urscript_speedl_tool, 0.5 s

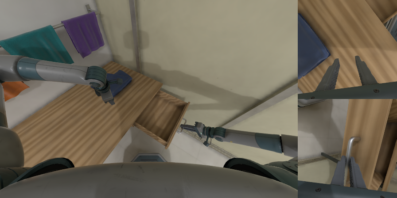R 276 792 285, -65 64 42, -54 -77 34, 12. L -244 531 371, -11 97 23, 42 26 -87, 45. Base. Head 0 54. Camera 1482, 0 82 58, 100 0 0

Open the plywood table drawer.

speedl(in_tool([-0.001, 0.003, 0.004, 0.00, 0.01, 0.00]), a=5) # right
rq_move(202) # right
speedl(in_tool([0.001, 0.001, -0.001, 0.00, 0.00, 0.00]), a=5) # left
rq_move(165) # left
set_base([0.000, 0.000, -0.002])
set_head([0.00, 0.00])
